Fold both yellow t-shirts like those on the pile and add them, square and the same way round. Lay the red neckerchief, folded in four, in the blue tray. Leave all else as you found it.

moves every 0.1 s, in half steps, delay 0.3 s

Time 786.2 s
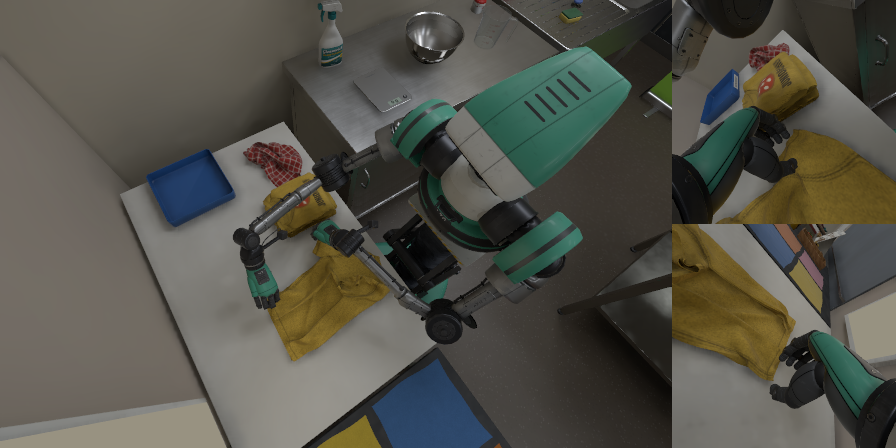C564 R463763315490599490552496415039t515520624i521574626m504574625r488574622l473577610e508716400 L509759362498600499558500418033t515477624i521429625m504429625r487429622l473426609e586729291

R500502500 L498504502
R502508500 L498508504
R502514500 L496516508
R502518502 L496520510
R502518500 L496522508502500500500
R502520500 L496524506
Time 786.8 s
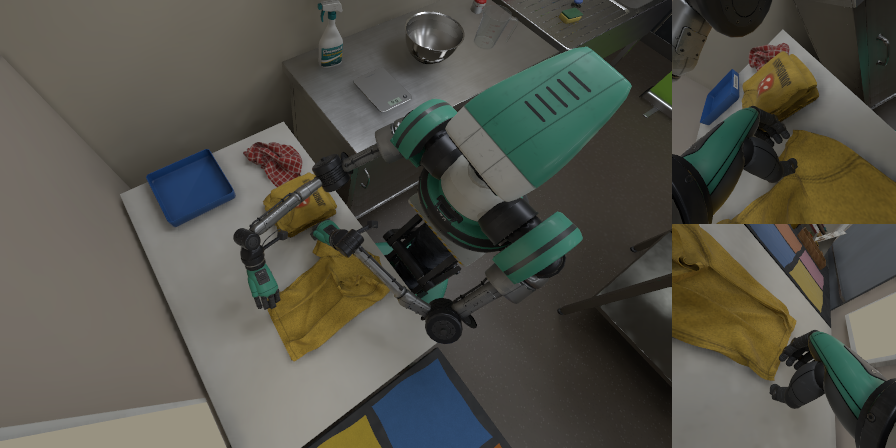C564 R464764315490599490552496415039t515520624i521574626m504574625r488574622l473577610e509717400 L508761363498600499558500418033t515477624i521429625m504429625r487429622l473426609e586729292

R502522500500502500500 L498524506
R500522500 L500522506
R500520500 L500522504
R502518498 L500520502
R502514498 L500514502
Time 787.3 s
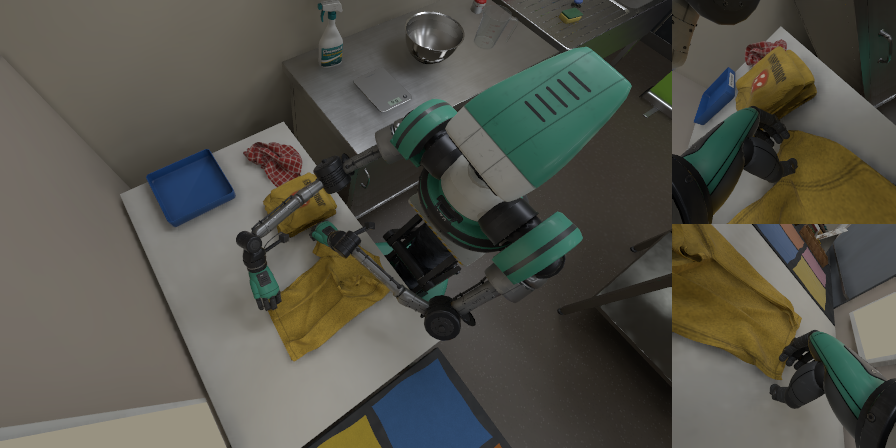C564 R464770315490599490551496414039t515520624i521574626m504574625r488574622l473577610e510719400 L507767365498600500558501418033t515477624i521429625m504429625r487429622l473426609e587731294

R500510500 L500508502
L500504500
hold
hold
hold
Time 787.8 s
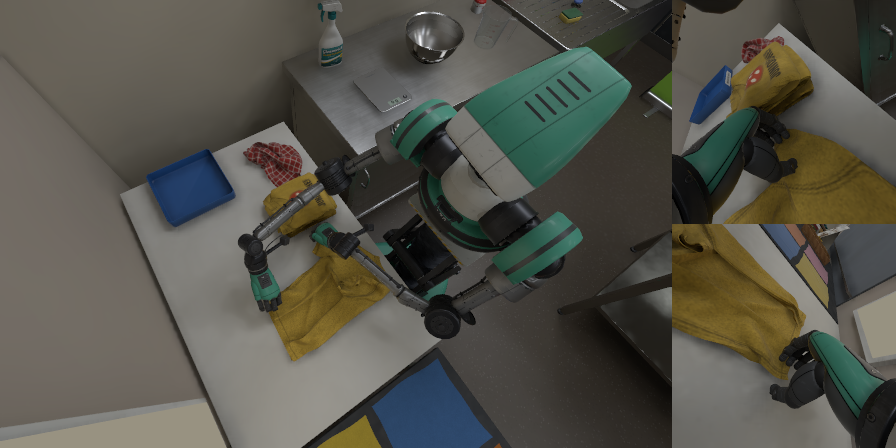C564 R464774315490599490551496414039t515520624i521574626m504574625r488574622l473577610e510719399 L507771365498600500558501418033t515477624i521429625m504429625r487429622l473426609e587732294

R500500500 L500500500
R500502500 L500502500
R500504498 L500504500
R500504498 L502504500
R500504500 L502504500
R500504500 L500504500
L500504500
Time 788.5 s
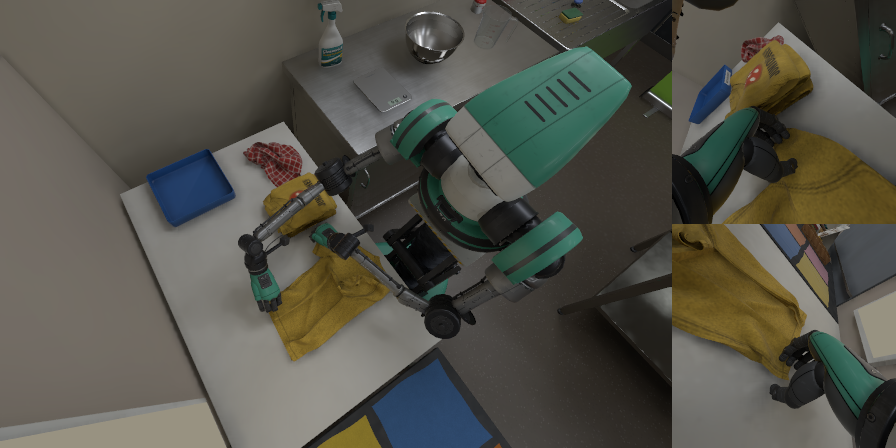C564 R464774315490599490551496414039t515520624i521574626m504574625r488574622l473577610e511719399 L507771365498600500558501418033t515477624i521429625m504429625r487429622l473426609e587732295

L500502502
hold
hold
hold
R500500500
R500502500 L500502500
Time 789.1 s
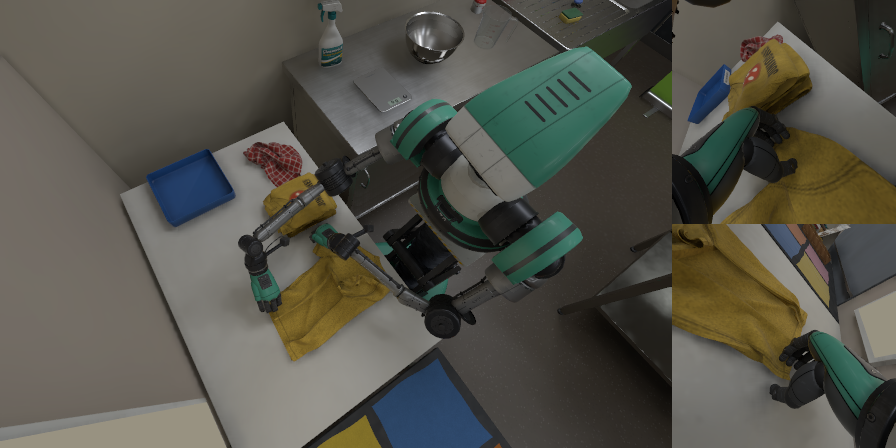C564 R464775315490599490551496414039t515520624i521574626m504574625r488574622l473577610e511719398 L507772365498600500558501418033t515477624i521429625m504429625r487429622l473426609e588732295

R500504500 L500504500
R500504500
R498506500
L500504500
Ri501500500 Li499499500
Rt499500501 Li499499501
hold
